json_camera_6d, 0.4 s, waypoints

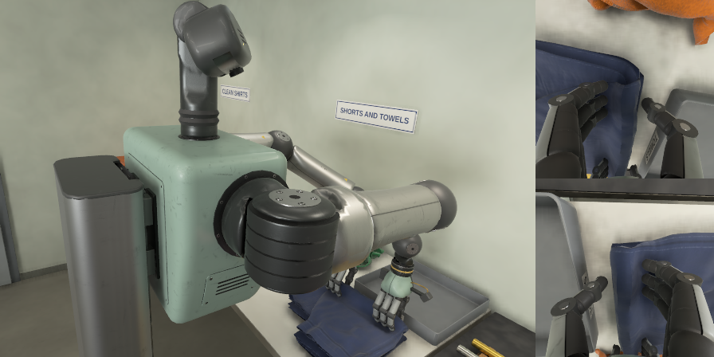R 359 402 1001, -9 97 24, -77 9 -63, 49, tips 0 -35 145, 23 33 146, 0 33 147, -23 33 147. L 241 353 1140, -10 96 26, 78 -9 62, 49, tips 0 34 145, 23 -33 147, 0 -33 147, -23 -33 147. Base. Camera 722, 5 -95 -30
{"right": {"position": [0.359, 0.402, 1.001], "rotation": [0.628, 0.244, -0.739, -0.773, 0.087, -0.628], "gripper": 0.049, "thumb": [0.000, -0.035, 0.145], "index": [0.023, 0.033, 0.146], "middle": [0.000, 0.033, 0.147], "ring": [-0.023, 0.033, 0.147]}, "left": {"position": [0.241, 0.353, 1.140], "rotation": [-0.620, -0.262, 0.740, 0.779, -0.088, 0.621], "gripper": 0.049, "thumb": [0.000, 0.034, 0.145], "index": [0.023, -0.033, 0.147], "middle": [0.000, -0.033, 0.147], "ring": [-0.023, -0.033, 0.147]}, "base": [0.000, 0.000, 0.000]}

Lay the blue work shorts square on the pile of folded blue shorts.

{"right": {"position": [0.360, 0.388, 0.997], "rotation": [0.628, 0.244, -0.739, -0.773, 0.087, -0.628], "gripper": 0.050, "thumb": [0.000, -0.035, 0.145], "index": [0.023, 0.033, 0.146], "middle": [0.000, 0.033, 0.147], "ring": [-0.023, 0.033, 0.147]}, "left": {"position": [0.241, 0.340, 1.135], "rotation": [-0.620, -0.262, 0.740, 0.779, -0.088, 0.621], "gripper": 0.050, "thumb": [0.000, 0.034, 0.145], "index": [0.023, -0.033, 0.147], "middle": [0.000, -0.033, 0.147], "ring": [-0.023, -0.033, 0.147]}, "base": [0.000, 0.000, 0.000]}
